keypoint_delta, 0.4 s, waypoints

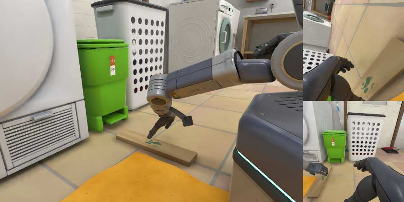R 416 58 658, -64 75 -16, -54 -30 78, 96, tips 15 -12 123, 21 106 124, 4 106 125, -13 107 122, -28 104 102. L 22 303 628, -38 87 31, -61 2 -79, 87, tips 15 5 125, 21 -98 126, 4 -98 126, -13 -99 122, -28 -99 105. Camera 386, -1 29 96, 100 2 0

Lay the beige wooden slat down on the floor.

R500500500 L500455500503501504498501496t500500500i500500500m500500500r500500500l500500500
